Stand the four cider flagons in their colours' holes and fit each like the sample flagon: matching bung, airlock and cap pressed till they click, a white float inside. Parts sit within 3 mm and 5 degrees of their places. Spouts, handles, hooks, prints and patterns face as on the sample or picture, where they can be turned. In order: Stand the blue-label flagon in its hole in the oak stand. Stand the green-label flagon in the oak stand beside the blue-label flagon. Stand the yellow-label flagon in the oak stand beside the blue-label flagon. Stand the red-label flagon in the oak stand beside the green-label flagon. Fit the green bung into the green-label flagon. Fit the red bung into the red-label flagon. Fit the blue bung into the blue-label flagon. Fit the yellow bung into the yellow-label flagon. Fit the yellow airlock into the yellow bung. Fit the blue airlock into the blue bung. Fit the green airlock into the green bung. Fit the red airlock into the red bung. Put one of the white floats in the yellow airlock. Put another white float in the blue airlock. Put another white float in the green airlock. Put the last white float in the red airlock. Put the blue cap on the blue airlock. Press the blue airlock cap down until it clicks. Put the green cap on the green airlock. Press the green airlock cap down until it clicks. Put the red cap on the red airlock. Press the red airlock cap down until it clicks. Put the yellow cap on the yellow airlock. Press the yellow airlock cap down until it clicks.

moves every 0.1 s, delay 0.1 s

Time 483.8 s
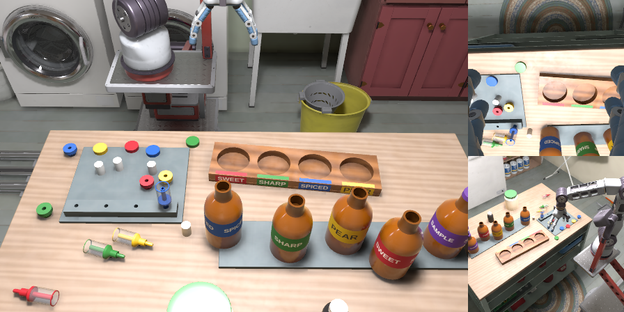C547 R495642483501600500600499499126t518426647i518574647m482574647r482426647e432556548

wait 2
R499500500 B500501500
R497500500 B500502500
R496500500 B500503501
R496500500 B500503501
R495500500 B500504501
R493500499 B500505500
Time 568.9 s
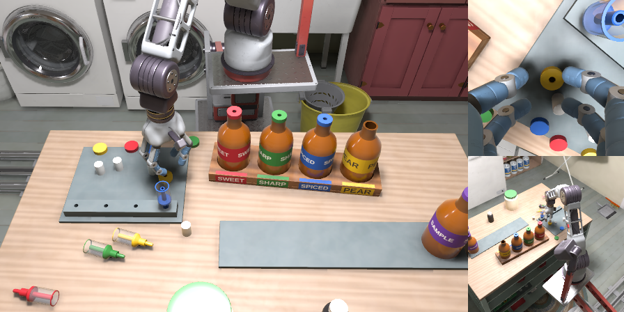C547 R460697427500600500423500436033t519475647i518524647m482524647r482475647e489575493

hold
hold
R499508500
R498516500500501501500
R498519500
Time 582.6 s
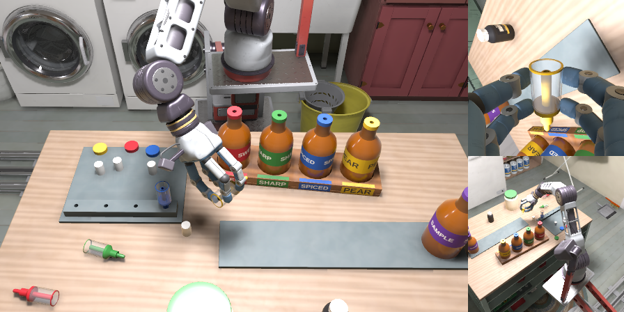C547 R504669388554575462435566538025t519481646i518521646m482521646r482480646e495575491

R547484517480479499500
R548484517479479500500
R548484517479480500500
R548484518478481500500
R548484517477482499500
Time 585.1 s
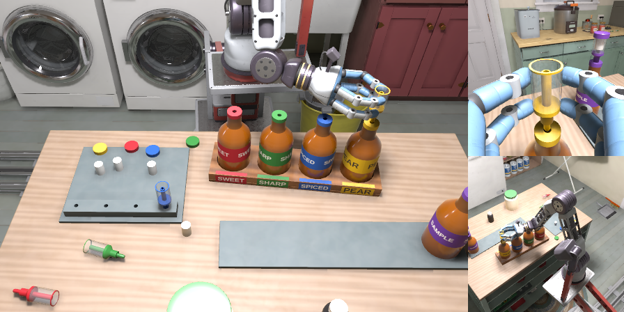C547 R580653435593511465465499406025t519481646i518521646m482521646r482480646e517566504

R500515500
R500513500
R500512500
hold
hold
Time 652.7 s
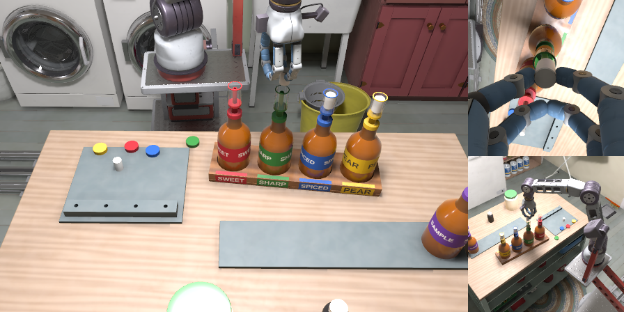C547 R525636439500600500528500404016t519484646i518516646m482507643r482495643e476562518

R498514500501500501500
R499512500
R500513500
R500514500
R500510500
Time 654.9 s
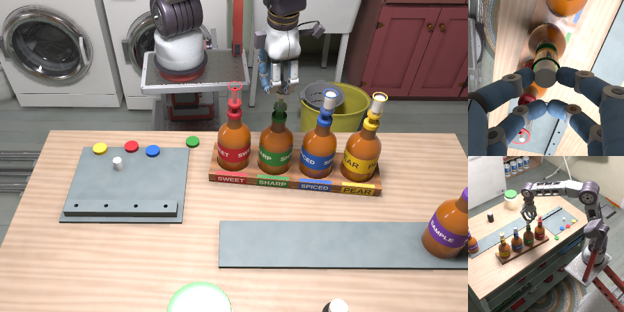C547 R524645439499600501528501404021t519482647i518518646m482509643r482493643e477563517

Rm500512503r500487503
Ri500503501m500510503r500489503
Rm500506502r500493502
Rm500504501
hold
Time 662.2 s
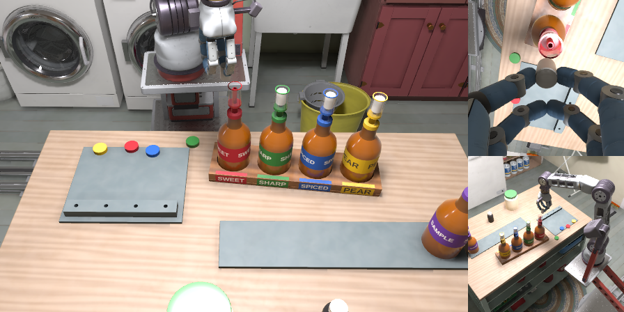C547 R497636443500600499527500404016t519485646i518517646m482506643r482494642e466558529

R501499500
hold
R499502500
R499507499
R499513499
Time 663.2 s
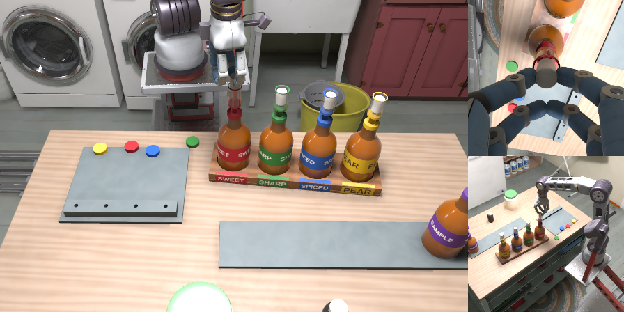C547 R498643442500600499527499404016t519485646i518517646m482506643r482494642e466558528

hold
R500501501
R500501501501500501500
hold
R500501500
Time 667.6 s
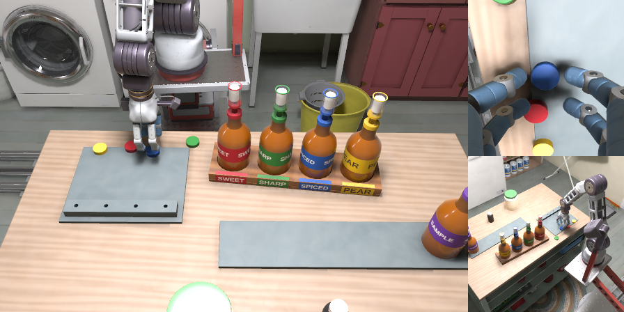C547 R447702453501600499500499400037t519474647i518526647m482526647r482474647e454564509

R500519500
R500516500t500502500i500498500m500498500r500502500
R500513500500500501500t500506500i500494500m500495500r500505500
R500510500t500509500i500491500m500492500r500509500
R501506500500500500500t500506500i500495500r500505500
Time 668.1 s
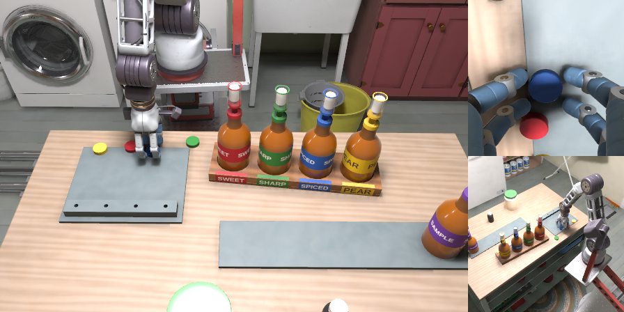C547 R447710453500600499500499400030t519477647i518523647m482524647r482477647e453567502

Rt500506500i500494500m500495500r500505500
Rt500501500i500495500m500495500r500504500
Rt500506498i500492498m500493498r500508498
Rt500507497i500492497m500492497r500508497
Rt500510496i500490496m500491496r500511496
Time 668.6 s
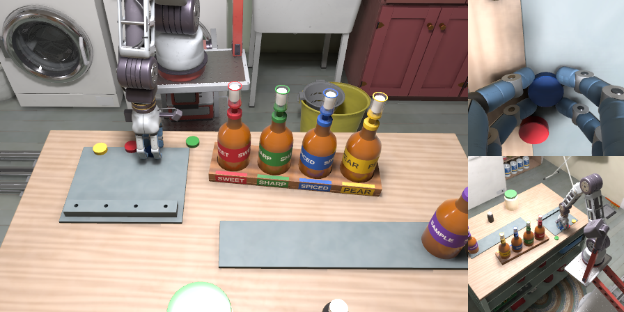C547 R447711453500600499501499400020t519481647i518518647m482518647r482482647e453567501

Ri500490496m500490496r500511496
Rt500510497i500489496m500489496r500512496
R500498500i500488496m500488496r500513496
R502487500t499511496i500486495m500487495r500514495
R506474501t499511496i500485494m500485494r500515494
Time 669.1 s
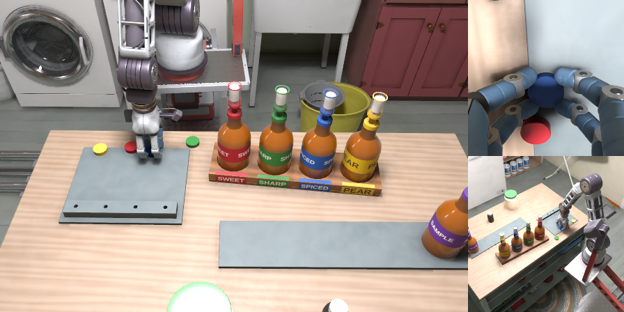C547 R447710453500600499501499400016t519484646i518516646m482516646r482484646e453567503

R515463503t499512496i500483494m500484494r500516494
R524459505t499513495i500482493m500482493r500518493
R530457506i500481492m500481492r500518492
R532457506
R533456506
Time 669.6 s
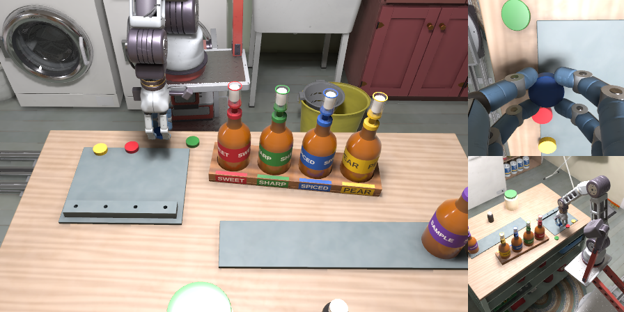C547 R458690456500600499501499400015t519485646i518516646m482516646r482485646e459559523

R534455506
R534455507
R534455507
R533456506
R534456506
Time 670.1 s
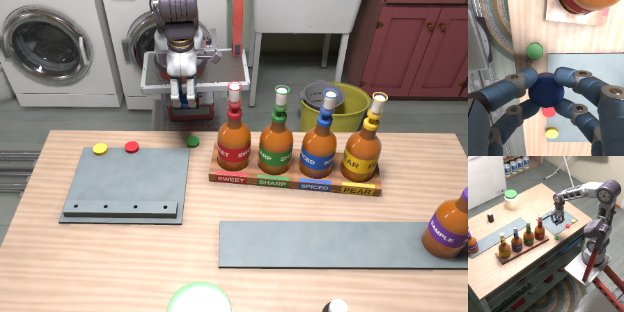C547 R476666460500600499501499400015t519485646i518516646m482516646r482485646e460557541

R534456506
R534457505
R534461503
R536465501
R538470497
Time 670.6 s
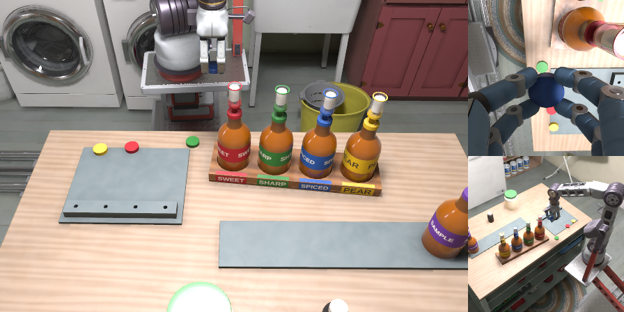C547 R494644463500600499501499400015t519485646i518516646m482516646r482485646e459556546

R539475494
R540481490
R542486487
R544491483
R545496481
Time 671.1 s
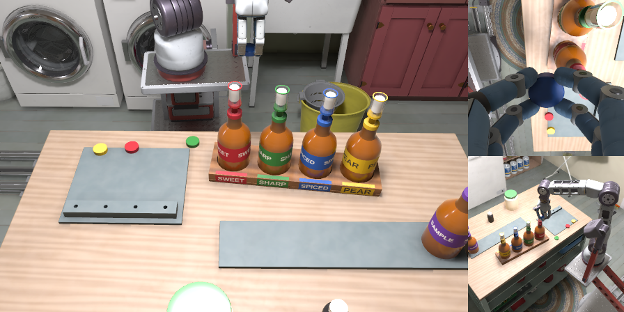C547 R515633458500600500501500400015t519485646i518516646m482516646r482485646e467557535

R546502477
R547506475
R548508473
R548508473
R548509472
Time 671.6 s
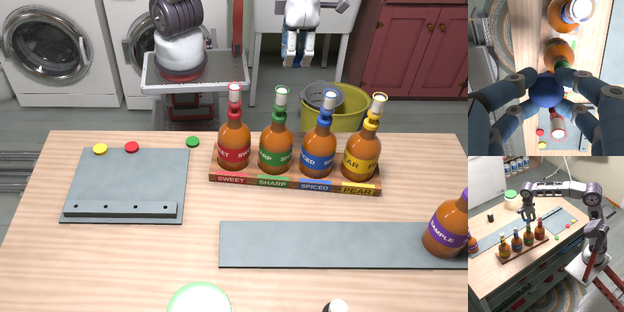C547 R540634446500600500501500400015t519485646i518516646m482516646r482485646e484564517

R545508474
R529506483
hold
hold
hold
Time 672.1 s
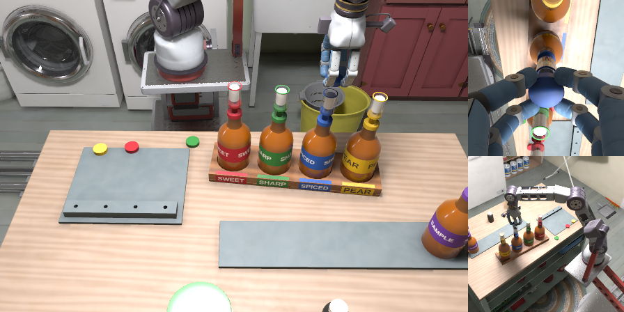C547 R555637438500600500501500400015t519485646i518516646m482516646r482485646e493570508

R500507500
R500515500
R500518500500500499500
R499515500
R499514500
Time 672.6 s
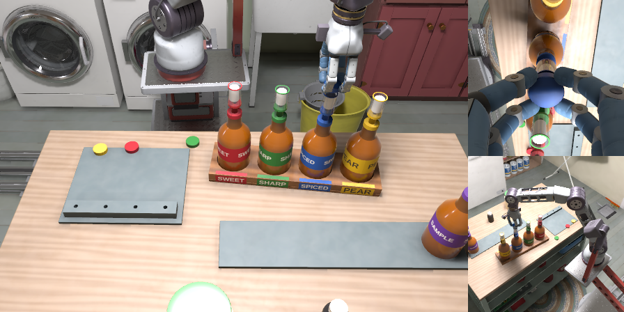C547 R555643438501600500501500400015t519485646i518516646m482516646r482485646e493570508

R500513500
R500508500
hold
Rt499513494i501481492m501482493r501517493
hold
Rt499510496i501486494m501486495r501513495
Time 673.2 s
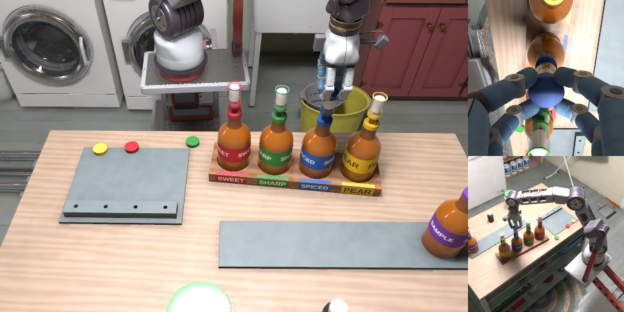C547 R555647438501600500501500400015t519485646i518516646m482516646r482485646e493570508

R500500500t500503499i500495499m500495499r500505499
R500499500t500499500i500501500m500501500r500499500
hold
R501499500t500499500
Ri500500499m500500499r500500499
R500499500t500497500i500502500m500502500r500498500
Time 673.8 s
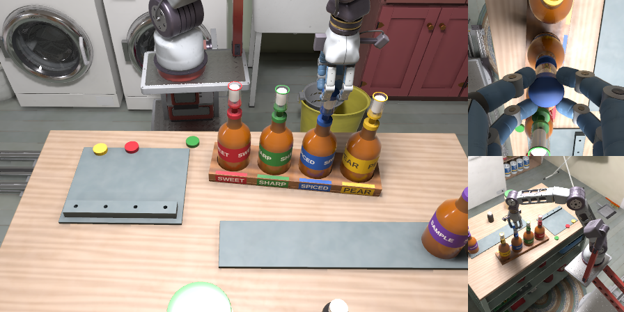C547 R555646438501600500501500400020t519483647i518518646m482518646r482482646e493570508

Rt499494500i500505500m500505500r500495500
Rt499493499i500506500m500507500r500494500
Rt499497500i500504500m500505500
R500497500i500501500m500501500r500498500
R500491500m500499501
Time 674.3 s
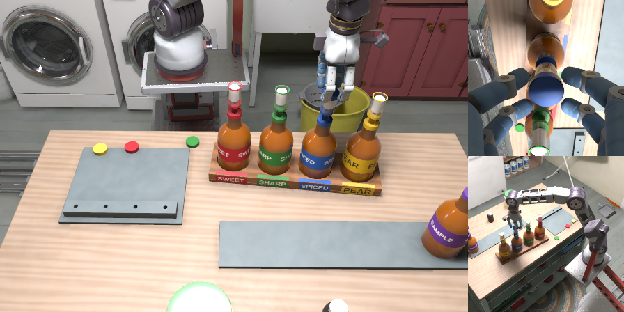C547 R555646438501600500501500400031t518477646i518524646m482524646r482477646e493570508

R499489500t500502500i500498500r500502500
R497493500t500505500i500496500m500496500r500504500
R496498500i500496500m500495500
R496500500t500505500i500496500m500495500r500504501
R496500500t500505500i500496500m500495500r500504500
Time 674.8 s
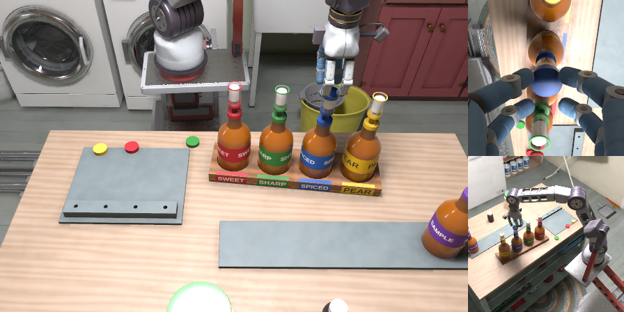C547 R553643438501600500501500400022t518482647i518520646m482520647r482480646e492570509

R495499500t500505500i500496500m500495500r500504500
R495499500t500505500i500496500m500495500r500505500
R495500500t500505500i500496500m500495500r500504500
R496500500500501501500t500505500i500496500m500495500r500504500
R496500500t500505500i500496500m500495500r500505500
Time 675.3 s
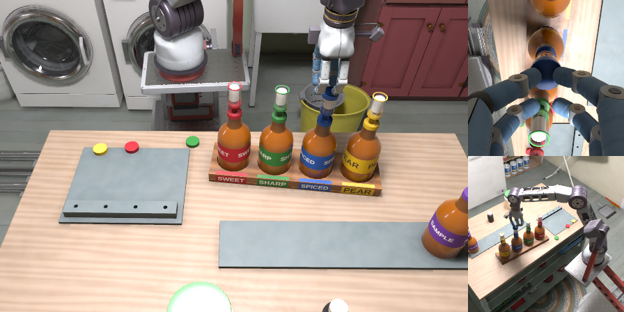C547 R551643438501600500501500400010t518489647i518515646m482513647r482486646e491569509

R497502500t500505500i500496500m500495500
R497506500t500505500i500496500m500495500r500505500
R499511500i500496500m500495500r500505500
R500513500i500496500m500495500r500505500
R500516500i500495500r500505500
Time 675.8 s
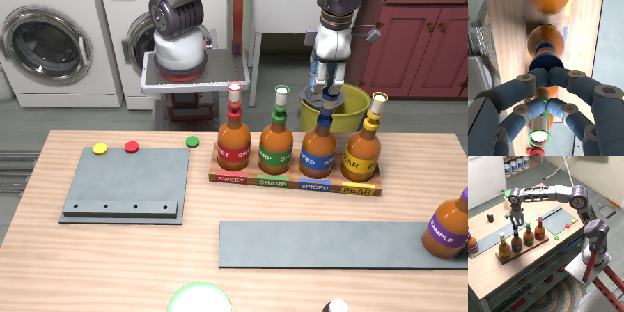C547 R550644438501600499500499400000t518495646i518510646m482506647r482492647e490569510

hold
hold
hold
R500506499
R499497500t501497500i500498500m500501499r500499499
R498487502t501493500i500502500m500505499r500496499
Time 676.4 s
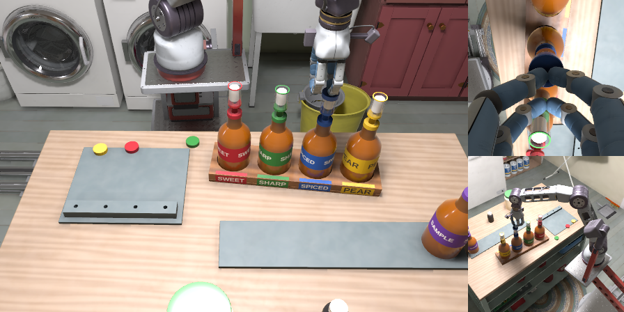C547 R550644438502600499500499400000t518495647i518509647m482507648r482493648e490568510

R495479506500498501500t500490500i500506500m500508499r500492499
R485483517500494500500t500489500i500510500m500511500r500490500
R474492530500489500500t499500500i500501500m500501500r500499500
R467498538500487500500t500501500i500502500m500501500r500498500
R465502540500486500500t500498500i500503500m500503500r500497500
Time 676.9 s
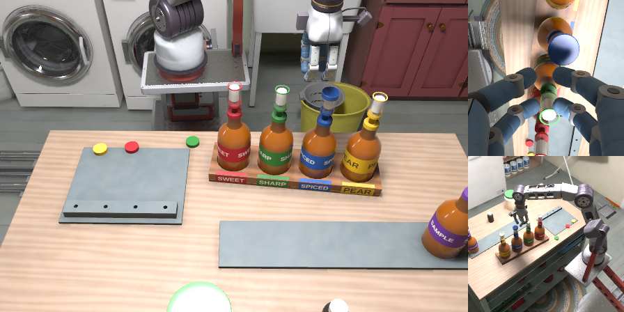C547 R544638445501600500508499400016t518484647i518515647m482515647r482485647e484564517

R463506539500485500500t500492500i500508500m500508500r500492500
R462510536500485501500t500489500i500510500m500511500r500489500
R461516531501486501500t500491500i500509500m500509500r500490500
R461520527501486500500m500506500
R461526523501485500500r500497500
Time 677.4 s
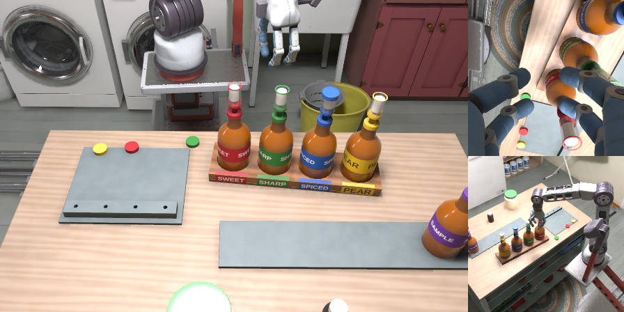C547 R522643465501600500536499407033t518475647i518524647m482524647r482476647e465557539

R460530520500485501500
R459533517500486501500
R460534515500486500500
R461535513500485500500
R462536511500485501500
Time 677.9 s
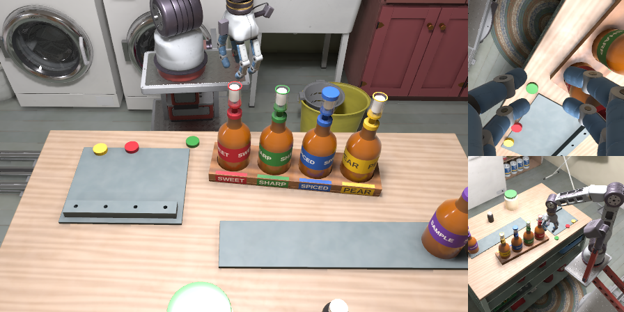C547 R501660474502600500560499420036t518474647i518526647m482526647r482474647e459556548

R464537508500486501500
R467538503500486501500
R470540498500485500500
R473541493500485500500
R476543488500486501500
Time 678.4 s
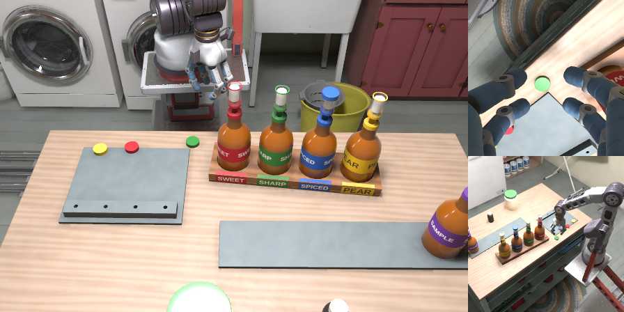C547 R483680475501600500579499438037t518474647i518526647m482526647r482474647e461557541

R479544484499486501500
R482545479499485500500
R484542477499486500500
R490527484500491501500
R497510495
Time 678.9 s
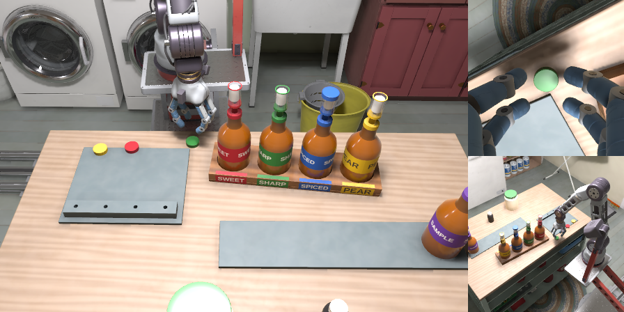C547 R473703466501600500592499460037t518474647i518526647m482526647r482474647e464562515

hold
hold
hold
hold
R500499500
hold
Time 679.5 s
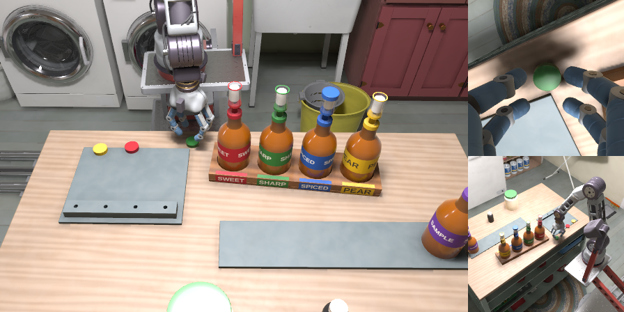C547 R473704465500600500592500461037t518474647i518526647m482526647r482474647e464562515

hold
hold
R500508499
R500516498
R500520498
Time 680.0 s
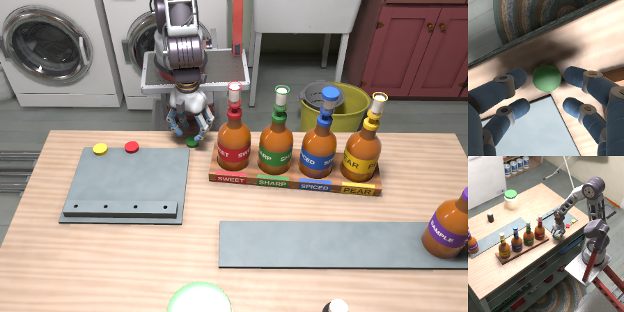C547 R473707465500600500592500461037t518474647i518526647m482526647r482474647e465563511

R500517500t500502500i500498500m500498500r500502500
R501514500t500506500i500494500m500494500r500505500
R501511500t500509500i500491500r500509500
R500506499499500500500t500505500i500495500m500494500r500505500
Rt500505500i500494500m500494500r500505500
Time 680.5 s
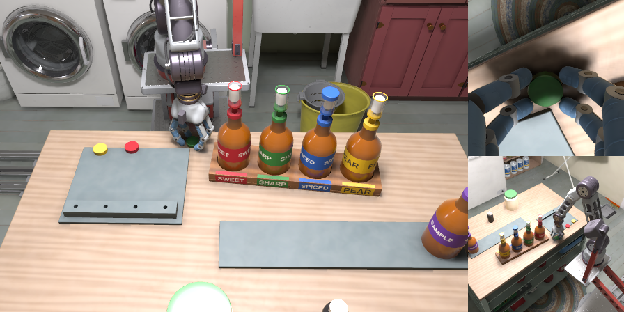C547 R474713464500600500592500461024t518480647i518520647m482521647r482479647e466566505

Rt500501500i500498500m500497500r500502500
Rt500506498i500492497m500492497r500508497
Rt500510496i500485494m500485494r500516494
Rt500514494i500480491m500480491r500520491
Ri500482493m500482493r500518493
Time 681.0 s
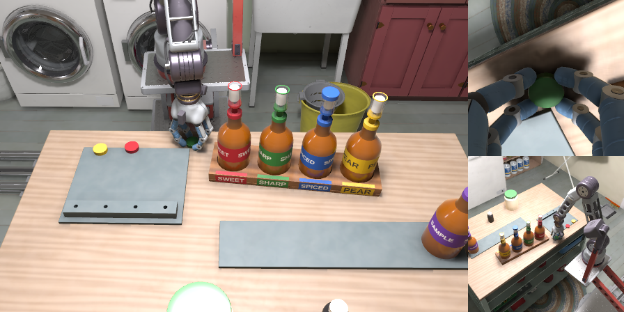C547 R473713464500600499592500461016t519484646i518516645m482517646r482484646e466566505

hold
R501498501
R503488502
R506475505
R514467511
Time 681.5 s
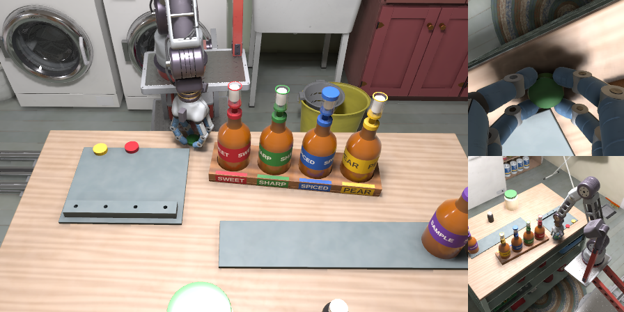C547 R475708465500600499592500461015t519485646i518515645m482516646r482484645e466563510

R522465517
R529463519
R531462518
R532460512
R531459504
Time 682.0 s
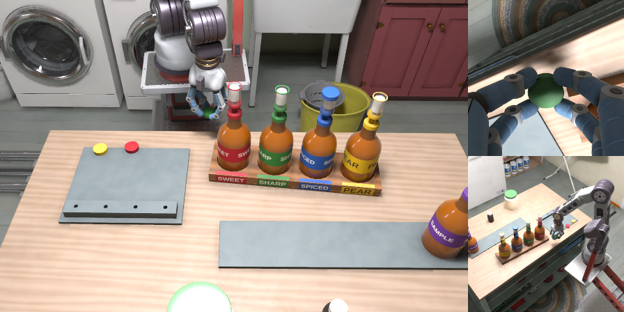C547 R489689474500600499592500461015t519485646i518515645m482516646r482484645e464557534

R531458496501500499500
R531457490
R531456487
R530456486
R530456485
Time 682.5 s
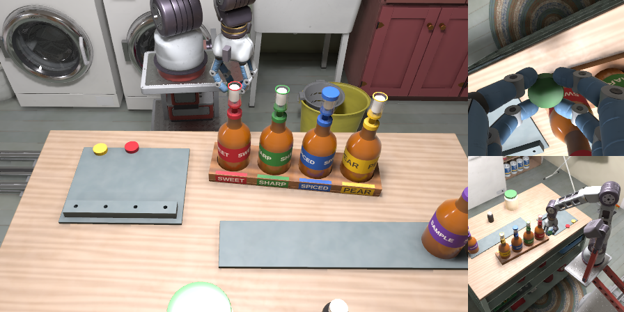C547 R505666470501600499592499461015t519485646i518515645m482516646r482484645e463557541

R530456485
R531456486
R530457485
R528461482
R525468478
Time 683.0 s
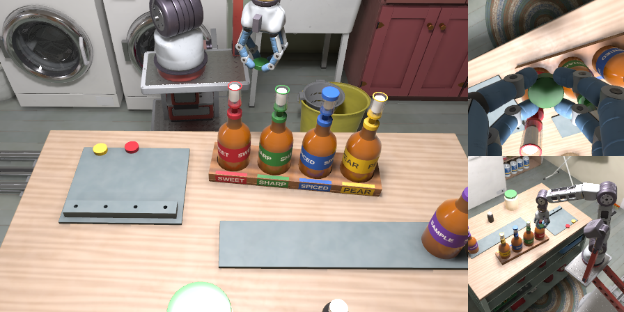C547 R520643462501600500592499461015t519485646i518515645m482516646r482484645e467557536

R520477471
R515486464
R510497457
R506504455
R502506470i501484493m501484493r501517493
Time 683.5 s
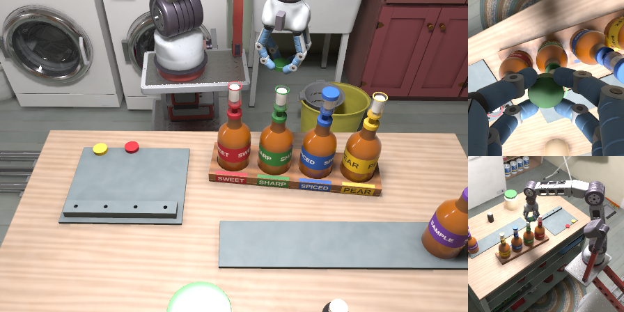C547 R528637443501600500592499461015t519485646i518515645m482516646r482484645e477561521

R501502489
Ri501484493m501484493r501517493
Ri501484494m501484494r501517493
R500502500
R500508500
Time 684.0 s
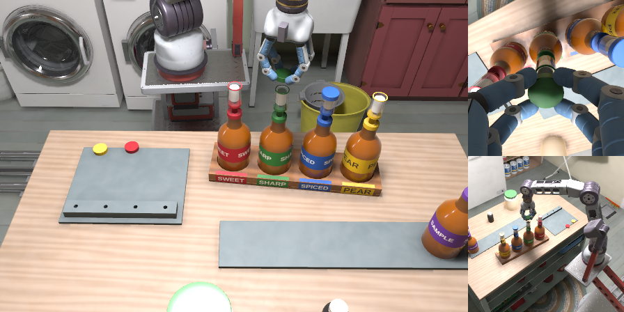C547 R528637440501600500592499461015t519485646i518515645m482516645r482484645e478562518

R500515501i501484493m501484493r501517493
R500518501i501484493m501484493r501517493
R501517500i501484493m501484493r501517493
R501515500i501484493m501484493r501517493
R500512500i501484494m501484494r501517493
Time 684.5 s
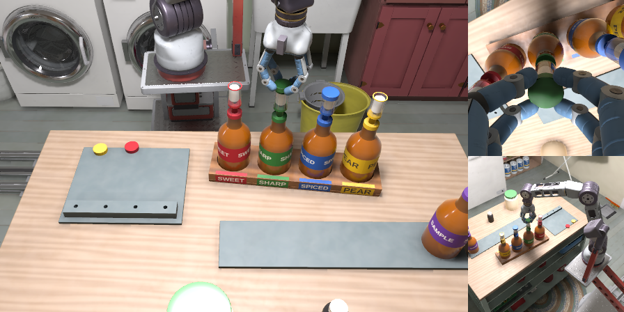C547 R529645440501600500592499461015t519485646i518515645m482516645r482484645e478563517

R500508500t499512495i501484494m501484494r501517493
R500503500i501484494m501484494r501517493
Ri502484493m502484493r502517493
Ri502484493m502484493r502517493
Rt499509497i501488496m501488496r501513496
R500501500t500503499i500496499m500496499r500505499
R500500500t500499500i500501500m500501500r500499500
R500499500
Rt500499500
Ri500500499m500501500r500500499
Rt500497500i500502500m500503500r500498500
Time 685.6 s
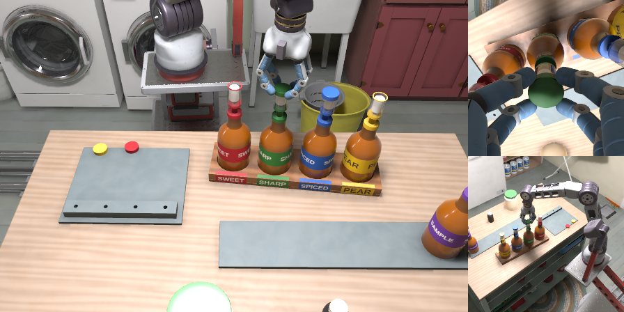C547 R529647440501600500592499461019t519482646i518517646m482518646r482481646e479563517

Ri500503500r500497500
hold
Ri500501500
R500497500t499499500i500502500
R500490500t499498500m500501500
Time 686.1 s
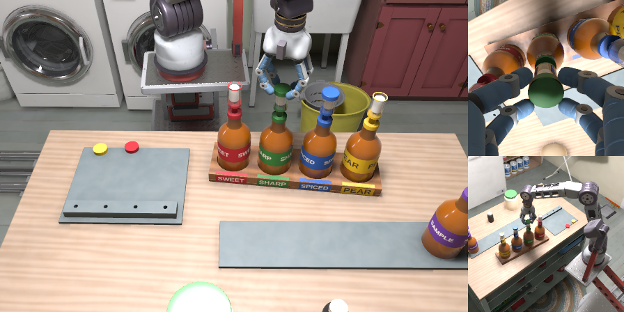C547 R529646440501600500592499461025t519480646i518520646m482521646r482479646e479563517

R500488499t499502501i500499501m500499501r500501501
R499493498t500503501i500497501m500497501r500503501
R498498496t500504501
R498499496t500505500i500495500m500495500r500505500
R498500496t500506500i500495500m500495500r500505500
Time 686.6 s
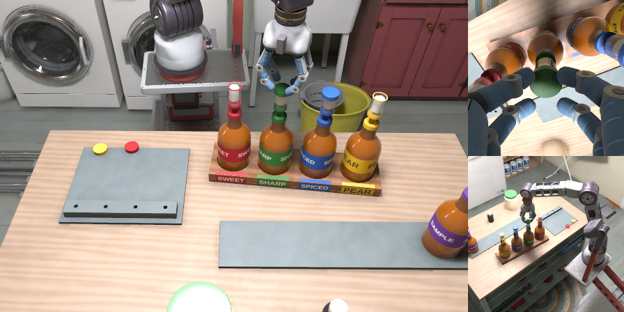C547 R528643439501600500592499461019t518483647i518518647m482518647r482481647e478563517

R498500496t500506500i500495500m500495500r500505500
R498500495t500506500i500495500m500495500r500505500
R498499496t500506500i500495500m500495500r500505500
R498500496500501501500t500506500i500495500m500495500r500505500
R498500496t500506500i500495500m500495500r500505500
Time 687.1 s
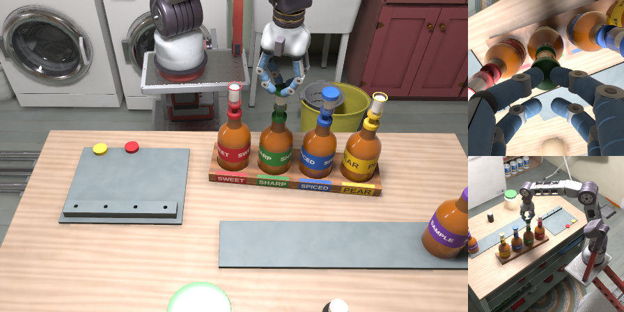C547 R527643437501600500592499461003t518492647i518511647m482511647r482489647e478563516

R499503496i500495500m500494500r500505500
R499506498i500495500m500494500r500505500
R499511499t500503498i500496498m500496498r500504498
R499515500t500507496i500489495m500491495r500510495
R500517500500500500500t500512493i500482491m500484491r500517491
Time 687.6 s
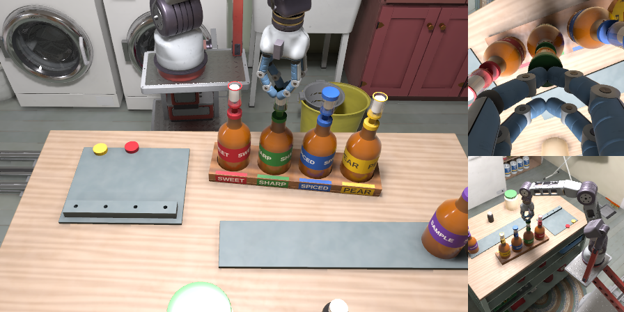C547 R527644436501600500592499460000t518496646i518508646m482506646r482494646e479564515

R500516500t500514493i500478490m500481490r500519490
hold
Ri500480491
hold
R501511499
R501503499
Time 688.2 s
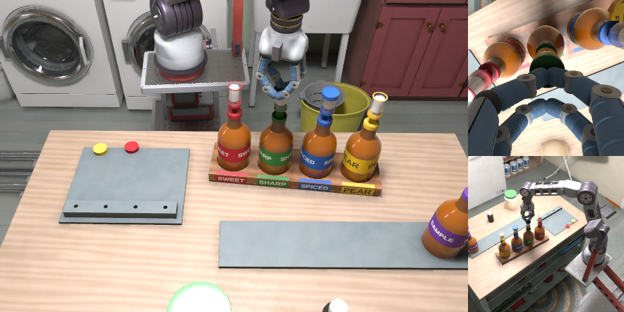C547 R526644436501600500592499461000t518496645i518507645m482505646r482495646e479564514

R500493499t500511495i500482492m500484492r500516492
R498483499t500500499i500495497m500497497r500503497
R488480497t500485500i500511500m500513500r500487500
R473491490t500480501i500518501m500519501r500481501
R460502485t500497501i500503502m500503502r500497502
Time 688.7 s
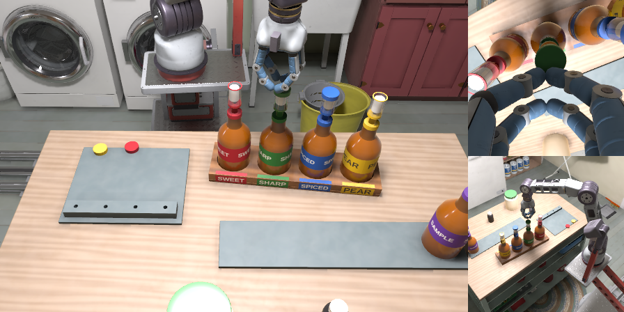C547 R521639434501600499592499460013t518485646i518513646m482514645r482486645e476563515

R453508483t500501501i500501501m500500501r500500501
R451511484t500502500i500499500m500499500r500501500
R451514487t500494500i500506500m500506500r500494500
R453518494t500490500i500510500m500510500r500490500
R456521500t500491500i500510500m500510500r500490500
